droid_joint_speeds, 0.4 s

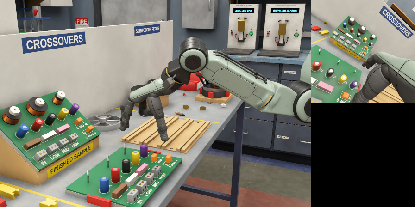R joints -63 15 104 -24 -86 33, 409 484 946, 6 3 -100, 91 41 6, 115, tips 20 -13 148, 31 122 150, 8 125 150, -13 48 80. Torso joints 700. Base. Camera -332 948 1279, 79 -54 -28, -56 -83 0

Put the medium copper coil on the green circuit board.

[0.18, 0.04, -0.06, -0.06, -0.02, 0.10, 0.21, -0.001, 0.034, 0.002, -0.002, -0.025, 0.001, 0.000, -0.036, 0.000, 0.000, 0.000, 0.000, 0.000, 0.000, 0.000, 0.000]
